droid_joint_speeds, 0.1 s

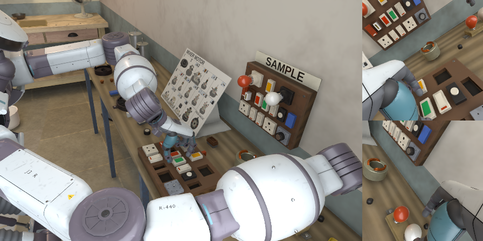R joints 127 63 -85 58 110 -66 -39, 869 -623 114, 1 1 -100, 87 50 1, 32, tips 21 21 153, 21 94 155, 9 54 93. L joints 132 2 -94 103 59 -93 102, 648 -265 76, 1 0 -100, -100 -2 -1, 34, tips 21 -21 153, 22 -95 154, 9 -55 79. Torso joints 293. Camera 314 -902 686, 39 74 -54, 90 -44 4

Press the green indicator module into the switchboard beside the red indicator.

[0.00, 0.00, 0.00, 0.01, 0.00, 0.00, 0.00, 0.73, 0.000, 0.000, 0.000, 0.000, 0.000, 0.000, 0.000, 0.000, 0.000, 0.01, 0.00, 0.01, 0.01, 0.01, -0.01, 0.00, 0.77, 0.000, -0.035, 0.000, 0.000, 0.036, 0.000, 0.000, 0.000, 0.000, 0.000]
